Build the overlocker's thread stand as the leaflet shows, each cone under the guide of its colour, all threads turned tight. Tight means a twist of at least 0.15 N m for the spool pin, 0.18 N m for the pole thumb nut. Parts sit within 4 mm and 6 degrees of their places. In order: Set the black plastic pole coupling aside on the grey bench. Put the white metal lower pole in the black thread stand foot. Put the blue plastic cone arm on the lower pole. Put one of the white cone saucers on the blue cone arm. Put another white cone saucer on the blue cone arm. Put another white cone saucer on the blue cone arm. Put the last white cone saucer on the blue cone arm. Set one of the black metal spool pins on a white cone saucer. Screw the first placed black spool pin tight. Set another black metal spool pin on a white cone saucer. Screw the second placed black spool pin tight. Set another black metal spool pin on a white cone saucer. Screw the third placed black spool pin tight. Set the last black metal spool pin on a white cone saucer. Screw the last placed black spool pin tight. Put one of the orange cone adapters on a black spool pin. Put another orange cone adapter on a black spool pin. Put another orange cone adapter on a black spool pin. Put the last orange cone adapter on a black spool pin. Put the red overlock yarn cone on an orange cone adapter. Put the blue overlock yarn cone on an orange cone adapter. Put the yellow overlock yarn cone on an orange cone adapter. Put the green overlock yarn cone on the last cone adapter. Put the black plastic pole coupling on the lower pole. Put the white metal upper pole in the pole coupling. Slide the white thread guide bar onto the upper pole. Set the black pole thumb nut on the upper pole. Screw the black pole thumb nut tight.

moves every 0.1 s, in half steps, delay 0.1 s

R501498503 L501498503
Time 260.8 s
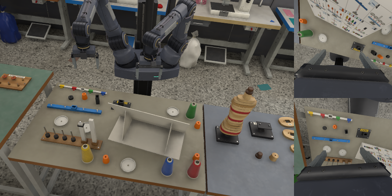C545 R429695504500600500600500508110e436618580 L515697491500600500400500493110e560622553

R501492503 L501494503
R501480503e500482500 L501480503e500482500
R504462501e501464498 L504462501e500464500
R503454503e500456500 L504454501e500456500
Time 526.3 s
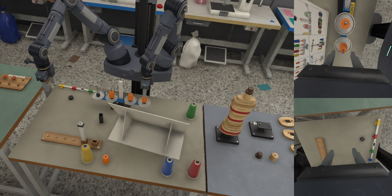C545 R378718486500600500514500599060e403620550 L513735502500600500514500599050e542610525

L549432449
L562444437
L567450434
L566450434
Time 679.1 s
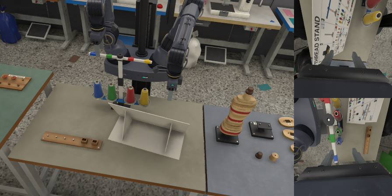C545 R448668502500600500495500400060e444600579 L542698460500600500514500599060e564608529

R442514489497424501500
R440514489497424501500
R441514491500426500500
R442514489500424500500
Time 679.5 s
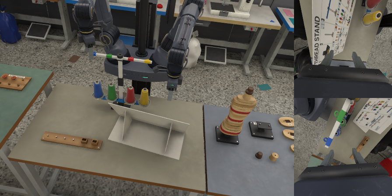C545 R435671499500600500550500414060e436601577 L542698460500600500514500599060e564608529

R440514489500422500500
R440514489499424502500
R442514489499426502500
R442514489500424500500
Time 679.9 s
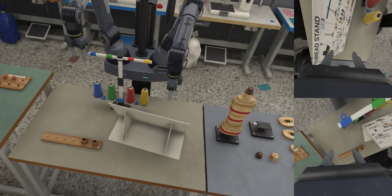C545 R421675496500600500589500455060e435601572 L542698460500600500514500599060e564608529

R440514489500422500500
R440514489500422500500
R442514489499424502500e500508463
R442516489497422501500e496508462
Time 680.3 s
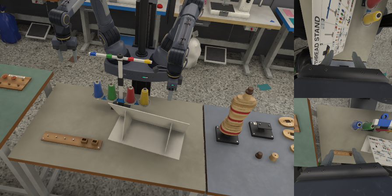C545 R408678493501600501599499510060e435602565 L542698460500600500514500599060e564608529

R442516489498424499500
R444516490500424500500
R448520490499422502500
R454524492499422502500
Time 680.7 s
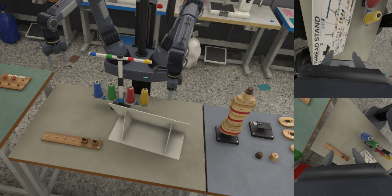C545 R395682490501600500578499563060e433604556 L542698460500600500514500599060e564608529

R457526494500424500500
R460532492498432499500
R460544492497440501500
R464562494499458502500
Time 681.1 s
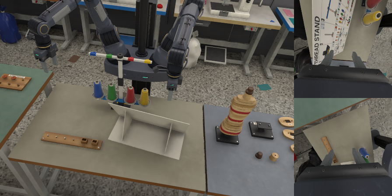C545 R386688488501600500532499595060e428608550 L542698460500600500514500599060e564608529

R470582494e487526452
R479596498500496500500e488530450
R491594501e487528458
R499580502e489524468
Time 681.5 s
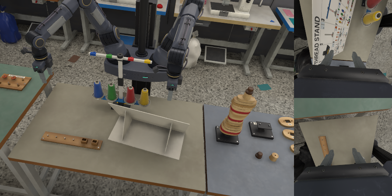C545 R379706486500600501514499599060e424613541 L542698460500600500514500599060e564608529

R501554503e493518475
R501528503
hold
hold
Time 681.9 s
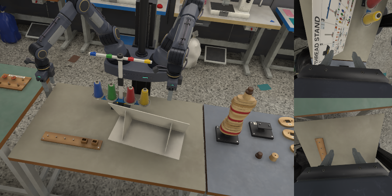C545 R378719486500600500514500599060e422617535 L542698460500600500514500599060e564608529

hold
hold
hold
R502498501
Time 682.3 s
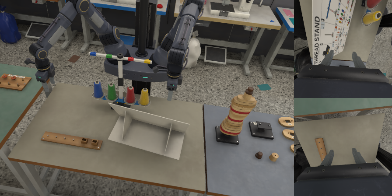C545 R378719486500600500514500599060e422617535 L542698460500600500514500599060e564608529

hold
R502498501
hold
hold
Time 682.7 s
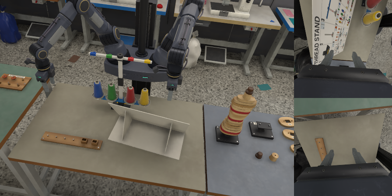C545 R378719486500600500514500599060e422617535 L542698460500600500514500599060e564608529

done
